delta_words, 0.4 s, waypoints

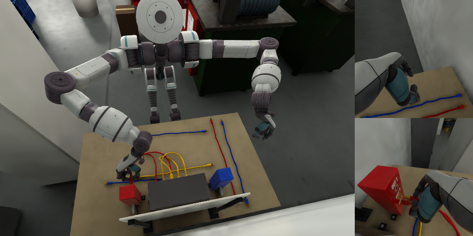R -225 951 233, 15 88 -46, -99 13 -9, 1, tips 24 41 133, 27 71 135, 9 56 78. L 498 868 442, -26 80 -55, -89 -41 -18, 16, tips 24 -32 134, 25 -84 135, 9 -55 93. Base. Camera 1069, 2 83 56, 100 -3 0

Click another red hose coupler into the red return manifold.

R right 1 down 1 near 5 tipaway 0 close 1t503518490i504481489m500500500 L right 0 tipaway 0 open 1t500501500i500500500m500500500 B500500500
